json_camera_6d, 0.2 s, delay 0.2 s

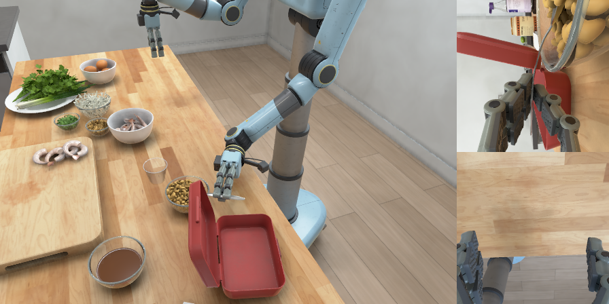R -283 -387 1325, -2 79 61, -36 -57 74, 104. L -17 117 896, -21 67 -71, 4 73 68, 0. Camera 703, 2 -79 -61
{"right": {"position": [-0.283, -0.387, 1.325], "rotation": [-0.931, 0.205, -0.302, -0.364, -0.572, 0.735], "gripper": 0.104}, "left": {"position": [-0.017, 0.117, 0.896], "rotation": [-0.977, -0.111, 0.181, 0.043, 0.734, 0.678], "gripper": 0.000}}

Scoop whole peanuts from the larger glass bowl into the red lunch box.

{"right": {"position": [-0.282, -0.387, 1.325], "rotation": [-0.931, 0.204, -0.302, -0.364, -0.572, 0.735], "gripper": 0.104}, "left": {"position": [-0.013, 0.120, 0.897], "rotation": [-0.961, -0.269, 0.059, -0.150, 0.692, 0.706], "gripper": 0.000}}
